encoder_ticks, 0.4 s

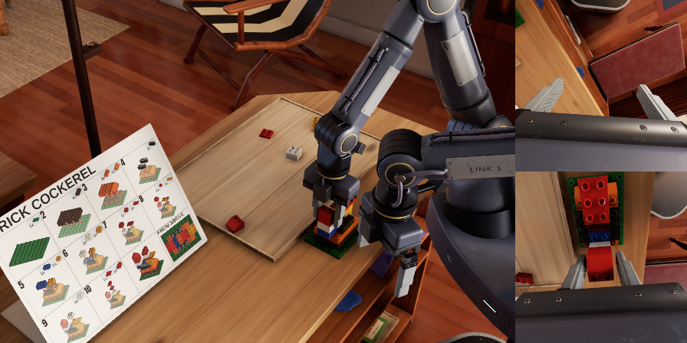R joints -7 22 -14 120 -24 39 -18, 381 -253 97, 0 0 -100, -50 87 0, 42. L joints -35 29 -6 86 -15 75 35, 444 41 269, 0 0 -100, 0 100 0, 110. Torso joints 511. Base. Camera 929 653 1084, -30 -71 -64, -92 38 1
1965,2297,1884,3408,1779,2495,1847,42,1650,2379,1983,3031,1877,2905,2446,110,511,0,0,2048

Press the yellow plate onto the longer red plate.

1956,2266,1889,3399,1785,2539,1843,42,1650,2379,1983,3033,1876,2904,2446,110,511,0,0,2048
